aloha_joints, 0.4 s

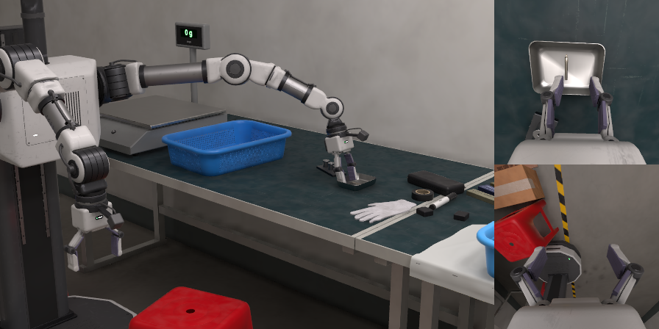R joints 117 0 68 0 -50 0, 680 -247 55, 0 0 -100, 0 -100 0, 96. L joints 105 41 39 2 -49 -43, 654 672 24, 30 0 -95, 0 -100 0, 44. Torso joints 546. Camera 1919 -1020 694, -68 68 -29, 71 71 -1
[1.832, 0.722, 0.676, 0.037, -0.860, -0.749, 0.46, 2.051, 0.001, 1.183, 0.000, -0.865, -0.001, 1.00, 0.546]

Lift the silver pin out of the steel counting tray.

[1.882, 0.705, 0.758, -0.103, -0.906, -0.641, 0.46, 2.051, 0.001, 1.183, 0.000, -0.865, -0.001, 1.00, 0.546]
